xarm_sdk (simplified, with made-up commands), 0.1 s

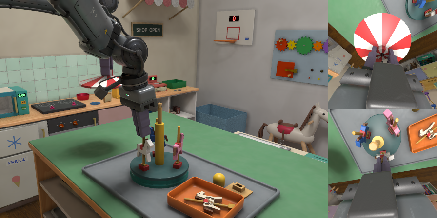R 230 -7 147, 18 -1 -98, -7 -100 -1, 5. L 278 236 274, 0 0 -100, -71 -71 0, 35. Base. Camera -203 -550 398, 66 71 -27, 73 -68 1
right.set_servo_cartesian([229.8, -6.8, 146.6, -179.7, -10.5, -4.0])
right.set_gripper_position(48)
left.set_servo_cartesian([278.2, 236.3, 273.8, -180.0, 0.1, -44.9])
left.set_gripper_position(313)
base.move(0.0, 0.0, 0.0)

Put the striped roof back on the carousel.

right.set_servo_cartesian([229.7, -7.0, 144.6, -179.5, -10.6, -4.0])
right.set_gripper_position(184)
left.set_servo_cartesian([278.3, 236.2, 274.5, -180.0, 0.1, -44.9])
left.set_gripper_position(191)
base.move(0.0, -0.2, 0.0)
